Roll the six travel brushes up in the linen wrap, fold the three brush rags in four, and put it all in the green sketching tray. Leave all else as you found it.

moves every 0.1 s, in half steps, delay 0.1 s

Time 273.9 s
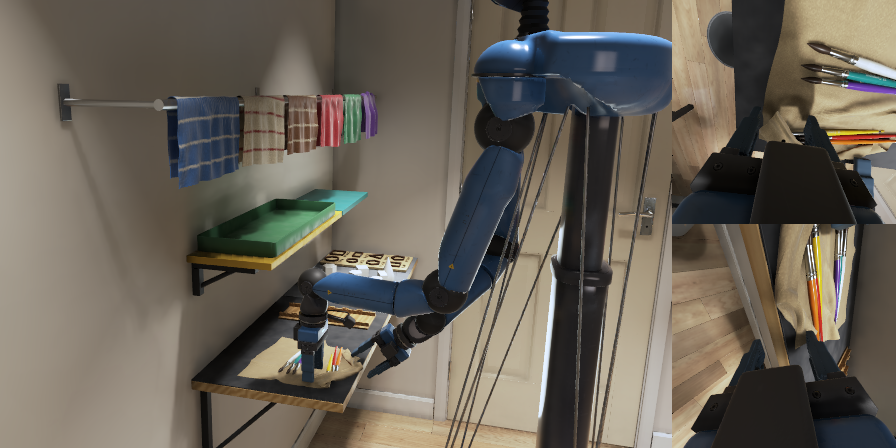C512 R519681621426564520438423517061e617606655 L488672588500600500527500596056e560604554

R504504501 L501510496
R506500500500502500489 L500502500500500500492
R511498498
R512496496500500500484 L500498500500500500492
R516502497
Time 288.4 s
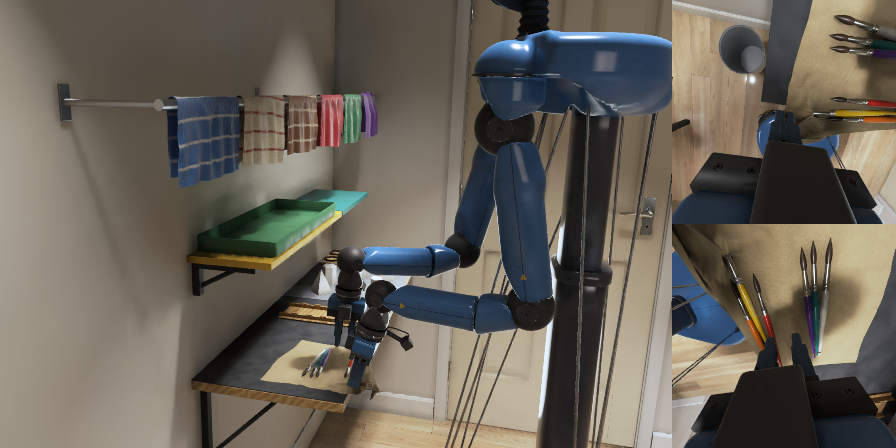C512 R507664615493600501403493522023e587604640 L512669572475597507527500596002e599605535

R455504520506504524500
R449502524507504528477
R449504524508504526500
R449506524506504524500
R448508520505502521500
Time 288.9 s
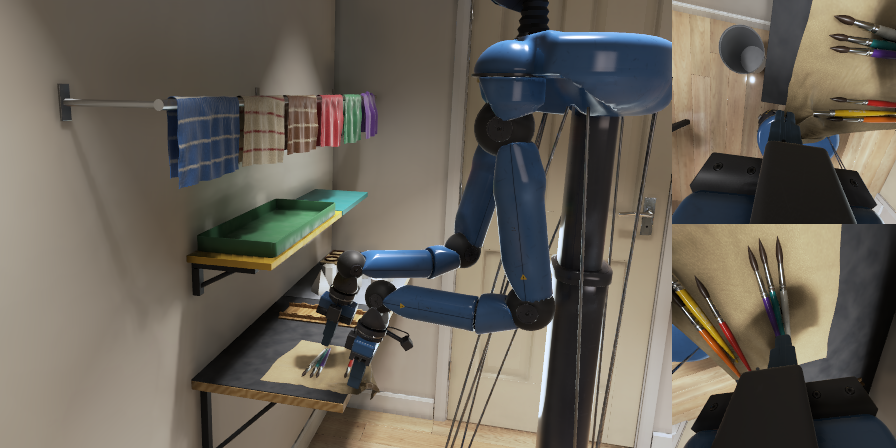C512 R494665620471595508408470525000e587604640 L512669572475597507527500596002e599605535

R451512519504502518500
R453518517503500516500
R456522516504500514500
R465522515505500510500
R476518508502500507500
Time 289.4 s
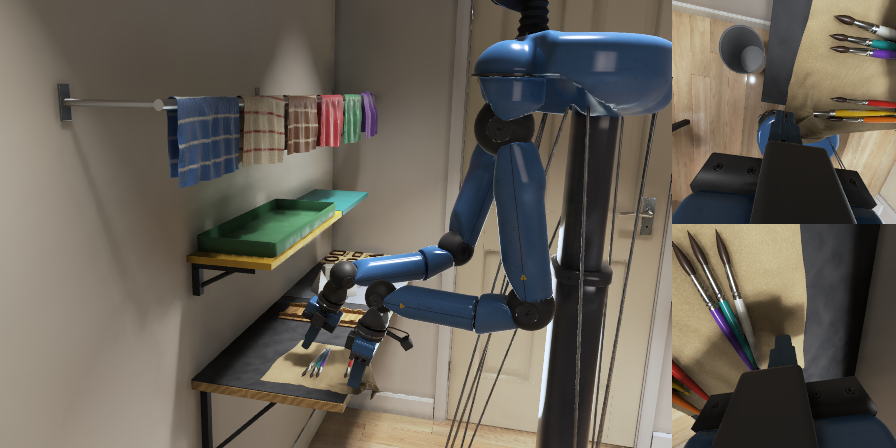C512 R481670626457589512414455524000e582603640 L512669572475597507527500596002e599605535

R485514505
R493514502
R496512501
R497510501
R499508502
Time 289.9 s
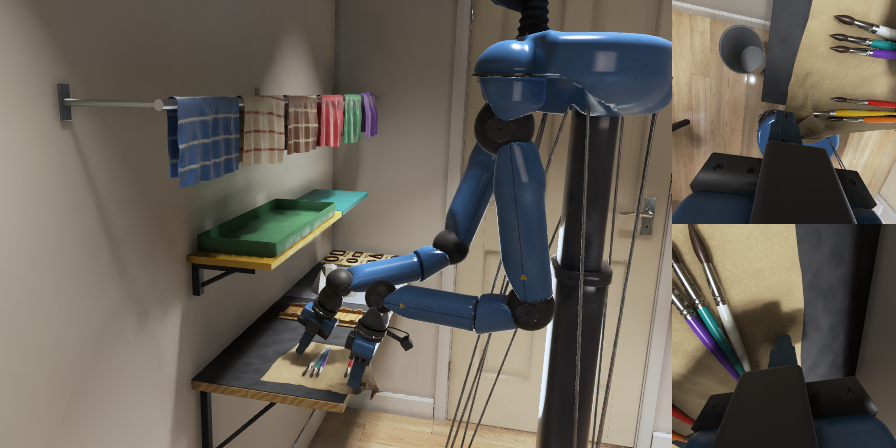C512 R478674627455588512415453524000e579602639 L512669572475597507527500596002e599605535

R500508500
hold
hold
hold
R497502501 L497500501
L496498501
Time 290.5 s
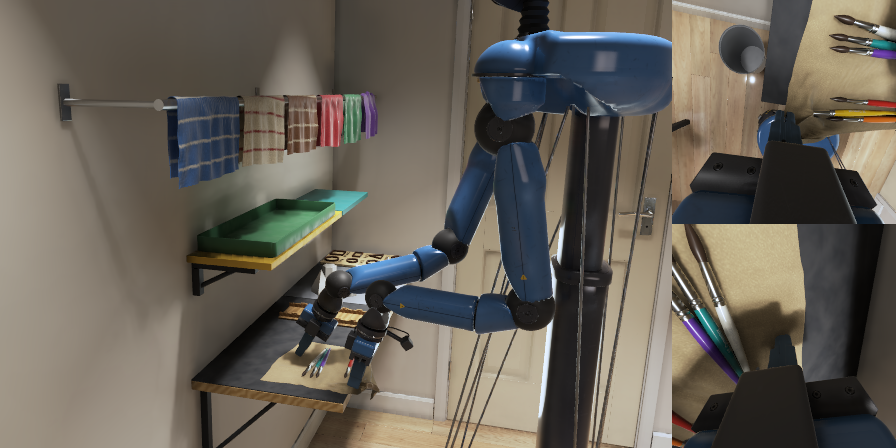C512 R477675627455588513415453524000e578601639 L512669572475597507527500596002e599605535

R496504501 L496498501500498500500
R495504502 L493498502
R494504504 L492498504
R492504504 L490498503
R490504503 L490498503
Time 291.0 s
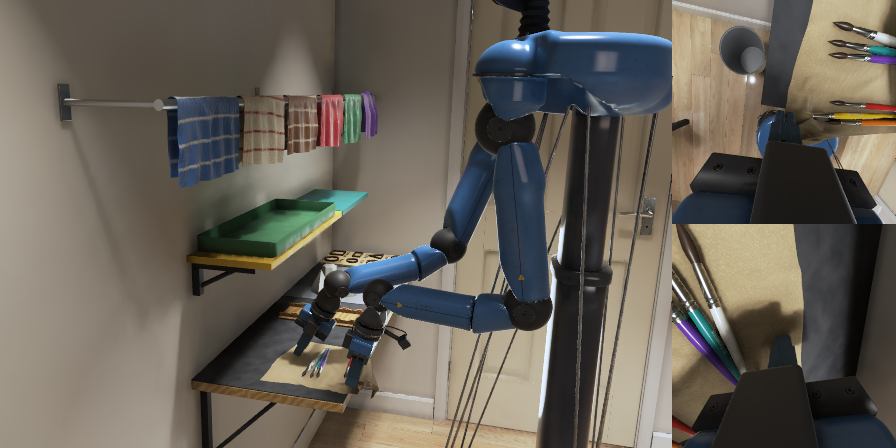C512 R476675627455588512415453524000e577601639 L511669572475597507527500596002e598605536

R488504504 L489498502
R485504505 L486498504
R485504505 L483498505
R483504505 L483500505
R483504505 L483500505
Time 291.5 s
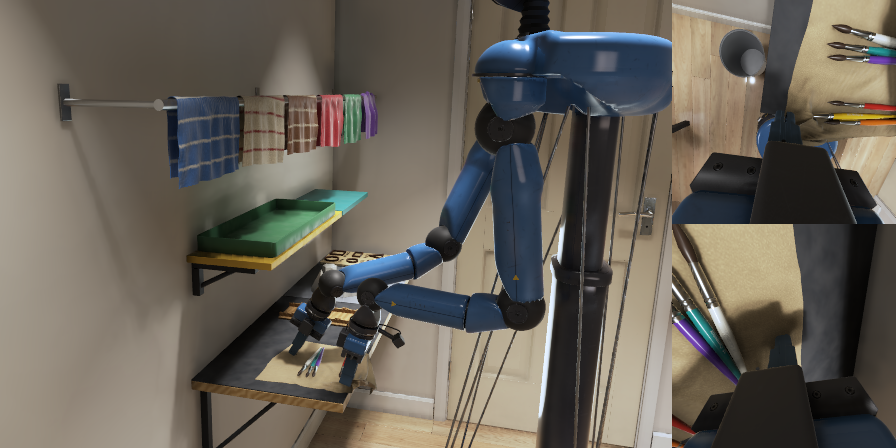C512 R472675628455588512415453524000e573600639 L507668573475597507527500596002e595606537

R483504505 L483498505
R485504505 L486498504
R488504504 L489500502
R492504504 L492500504
R495504502 L495500502
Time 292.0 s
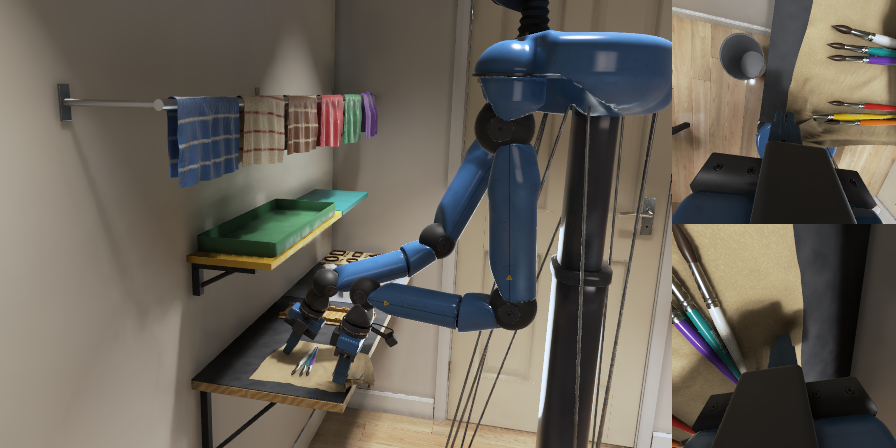C512 R469675629455588512415453524000e569598638 L503668574475597507527500596002e591606539

hold
hold
hold
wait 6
R502496501
R504486501
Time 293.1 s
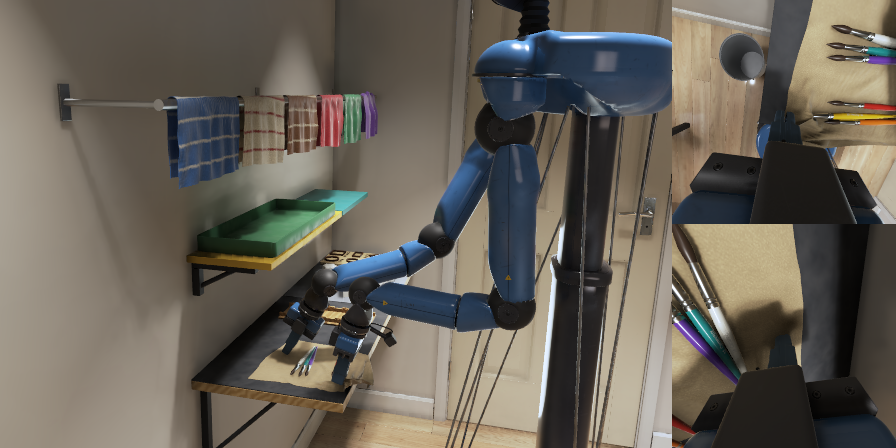C512 R468675629455588512415453524000e569597638 L503668574475597507527500596002e591606539

R504476499501498498500
R510474497501498496510
R518478492498500493507
R527480484496500488509
R541480474494500481500
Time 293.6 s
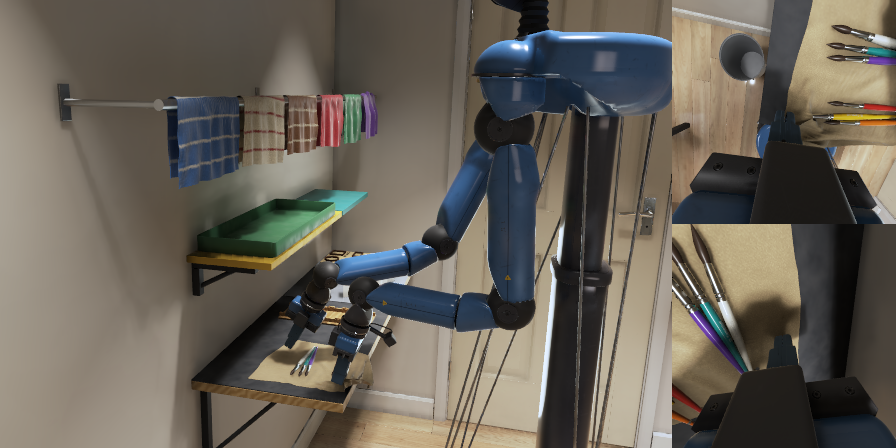C512 R471670628458590512413456523007e572599639 L503668574475597507527500596002e591606539

R552484468494502476500
R556488467494500475500
R557492465492500474506
R557500465494498476500
R554508466495496477500
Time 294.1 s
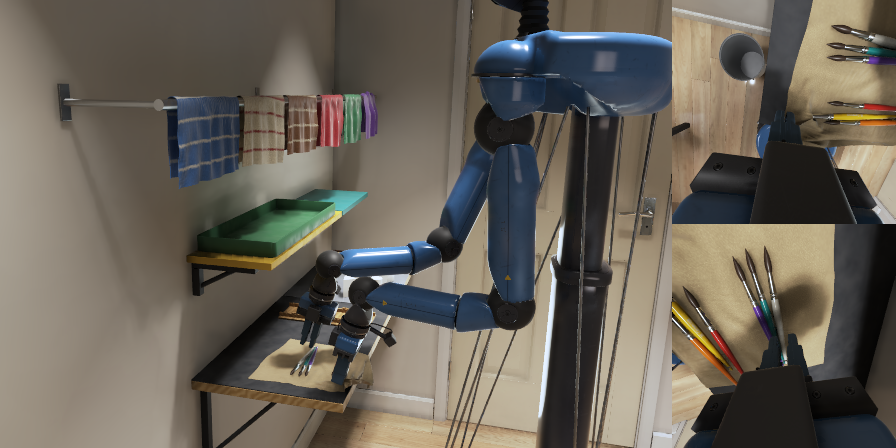C512 R485666620478597506406477526014e574600638 L503668574475597507527500596002e591606539

R554512468495496479500
R551514469495496479503
R544514473495494483500
R533510480496496488500
R521506488
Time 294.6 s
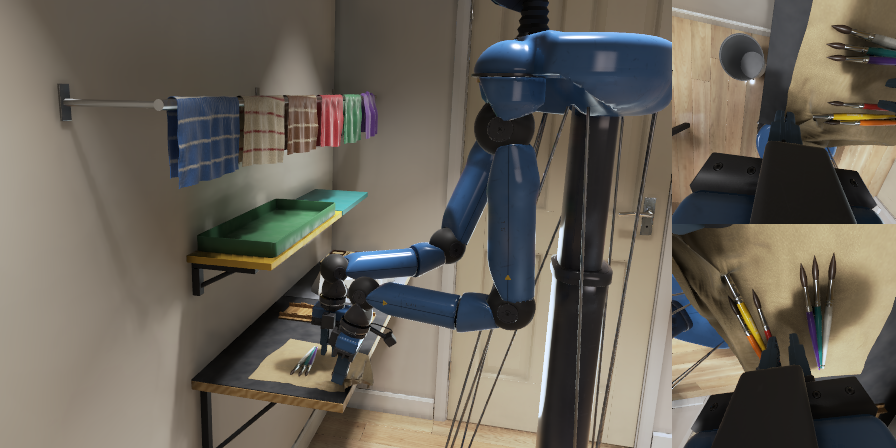C512 R499669611496600501403496522017e576600636 L503668574475597507527500596002e591606539

hold
R500500500501500498500
hold
hold
hold
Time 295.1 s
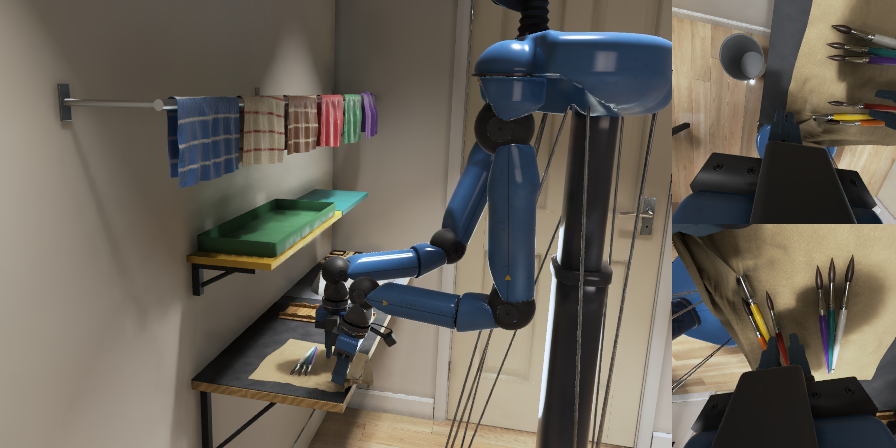C512 R501670610500600501402500522017e576600636 L503668574475597507527500596002e591606539

hold
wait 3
R504500512
R508500524500498500500
R512500532
R510500538497498501497
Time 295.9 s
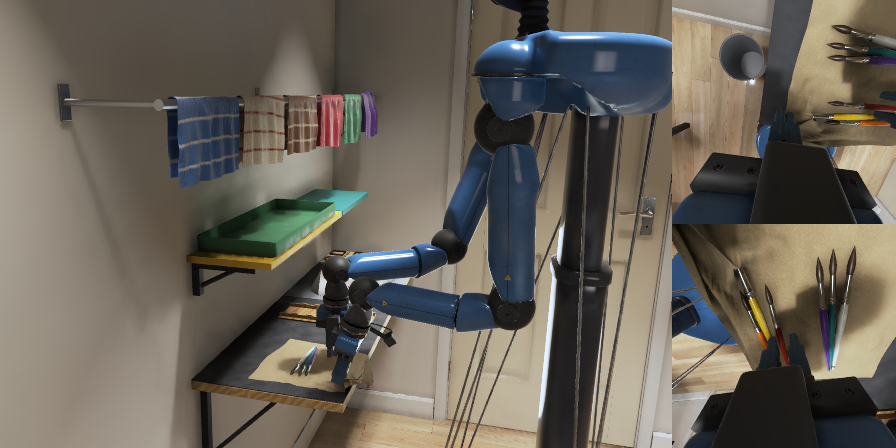C512 R502670613500600501402500521017e578601637 L503668574475597507527500596002e591606539

R511502540
R511502540
R511502536
R510504531
R510504527
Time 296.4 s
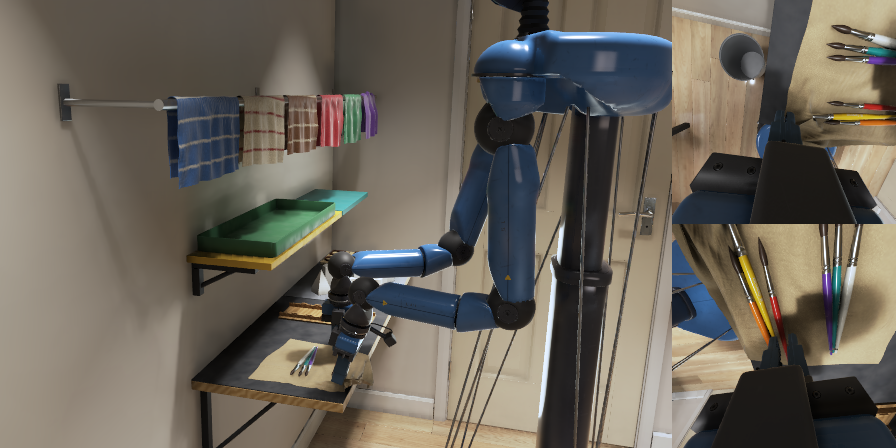C512 R505670623500600499402500520014e583603641 L503668574475597507527500596002e591606539

R506506524
R505506521
R504508518
R504510514
R503510510
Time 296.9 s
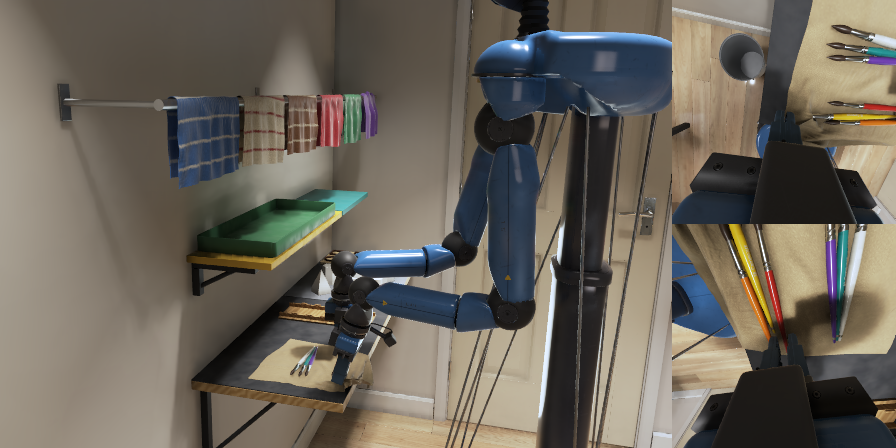C512 R507672630499600499402500520014e586604643 L503668574475597507527500596002e591606539

R502510505
R499512502
R500510500
R498506499
R497504497
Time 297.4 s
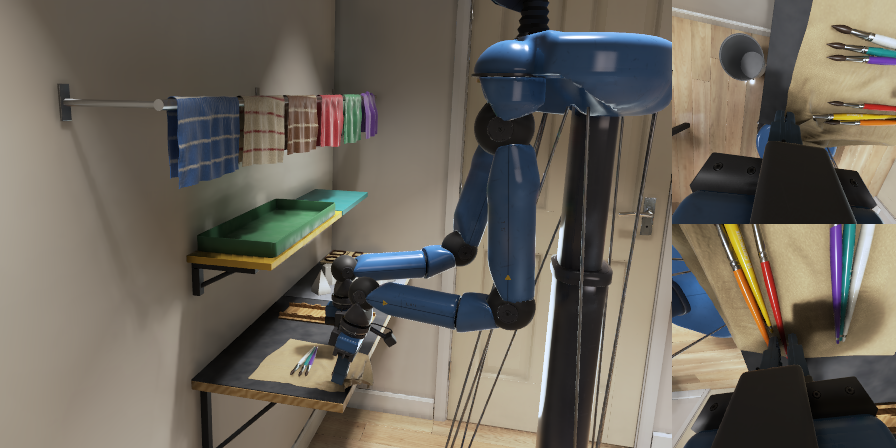C512 R507675631500600500402500520014e586604644 L503668574475597507527500596002e591606539

R496502494
R493500491
R490498488
R488498485
R491500484
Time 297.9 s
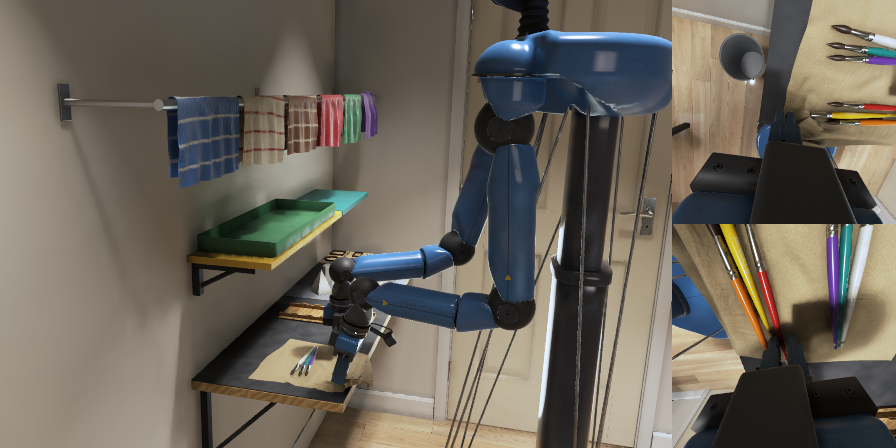C512 R506676629500600500402500520014e583603643 L503668574475597507527500596002e591606539

R492500482
R492498482500498500500
R490498480
R492500476
R492500476500498500500
